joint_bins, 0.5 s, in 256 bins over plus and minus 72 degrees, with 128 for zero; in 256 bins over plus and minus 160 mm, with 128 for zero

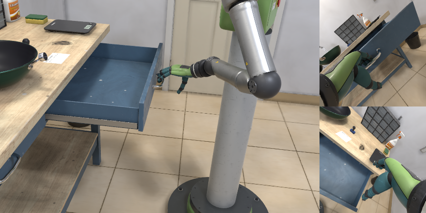R joints 75 24 -62 112 53 -94 51, 514 0 1109, 0 0 -100, 91 41 0, 96, tips 15 -12 123, 21 106 124, 4 106 125, -13 107 122, -28 104 102. L joints -37 25 -37 124 -66 -47 76, 276 127 767, 43 2 -91, -90 -3 -43, 79, tips 15 -1 125, 21 -97 126, 4 -92 125, -13 -92 122, -28 -94 107. Camera -247 1387 1421, 36 -80 -49, -90 -44 5

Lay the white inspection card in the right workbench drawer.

128 128 128 128 128 128 128 255 128 128 128 128 128 128 128 128 128 128 128 128 128 128 128 125 133 130 140 106 129 140 171 128 126 128 128 135 127 128 130 128 128 129 128 128 131 129
